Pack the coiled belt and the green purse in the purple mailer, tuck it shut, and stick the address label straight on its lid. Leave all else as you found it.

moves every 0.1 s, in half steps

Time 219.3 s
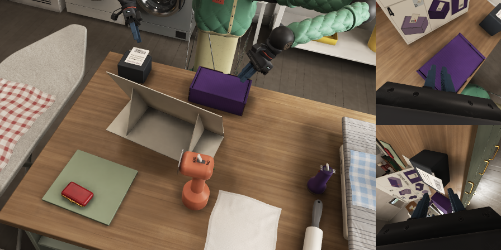C548 R465740584531558424518574564046e383725733 L572728516445582483470500595014e707685597

R510514478
R512518472
R512518472
R512516475500498500500
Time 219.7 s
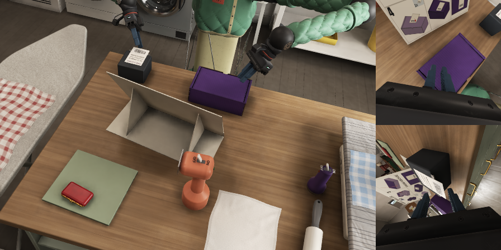C548 R467744578531558425518574564046e383724726 L572728516445582483470500595014e707685597

R509512480
R508506491
R504500498
hold
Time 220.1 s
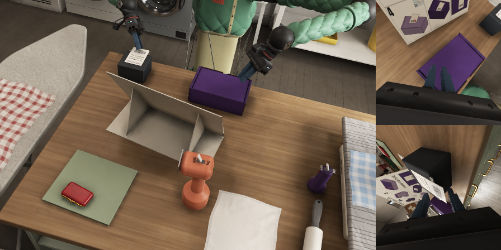C548 R468746575532558425518574565046e383724723 L572728516445582483470500595014e707685597

hold
R502494501499500502460
R502490501499500502460
R503486502500500500460e503492488
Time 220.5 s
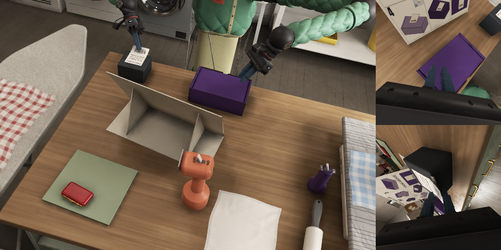C548 R468746575532558425517574564020e383724722 L572728516445582483470500595014e707685597

R503484502500500500480e502488489
R504488505e500494488
R503490506
hold
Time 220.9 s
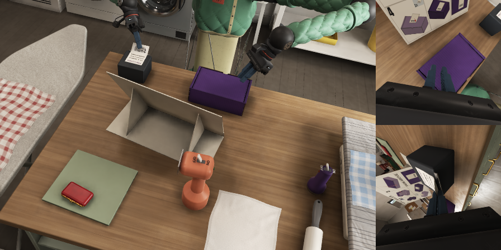C548 R468743575532558425517575564000e383723723 L572728516445582483470500595014e707685597

R502494501
hold
R502496501
R502494501
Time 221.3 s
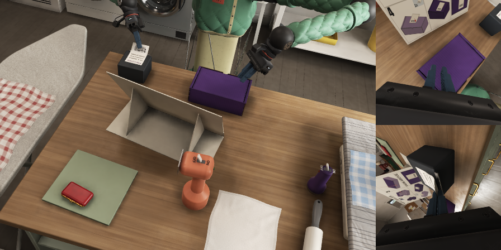C548 R468743575532558425517574565000e383723722 L572728516445582483470500595014e707685597

R501476498
R501454498
R502432504
R511424509
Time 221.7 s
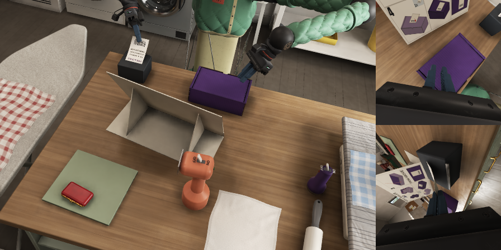C548 R468732575532558425517574564000e383722721 L572728516445582483470500595014e707685597

R539434500497500501500
R569454485495502501500
R588478468494502503500e512466405
R596494459494500503500
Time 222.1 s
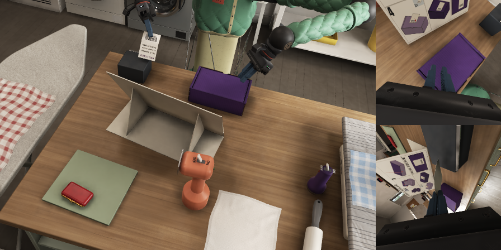C548 R483725570530556423517577562000e384717709 L572728516445582483470500595014e707685597

R600498456492500502500
R600500456492502502500
R598500455492502502500e533478380
R598498455492502502500e540476380
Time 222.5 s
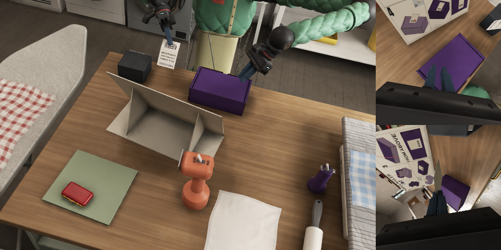C548 R504725560528552419516580557000e389711685 L571728516445582483470500595014e707685597

R597498457492502502500e543486384
R601500457492500502500e549498380
R597500457492500502500e557524378
R598500455492502502500e560560373
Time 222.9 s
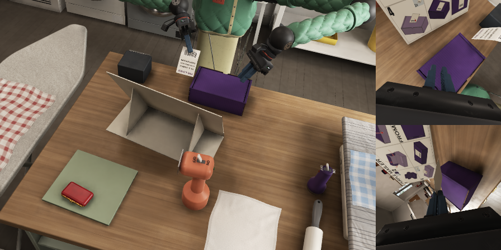C548 R522726551527548417515583553000e399710661 L572728516445582483470500595014e707685597

R598500455490502501500e569582374
R595500456490502501500e580594380
R596500459492502502500e588606385 L501496503e492510490
R588500461492502502500e588610401
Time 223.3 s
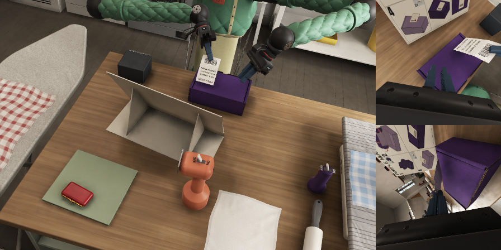C548 R546726540526543414515587548000e416728635 L572728516445582483470500595014e707685597

R567498469492500502500e577594427
R544500480495500501500e558574453
R521496492e533542475
R504496500
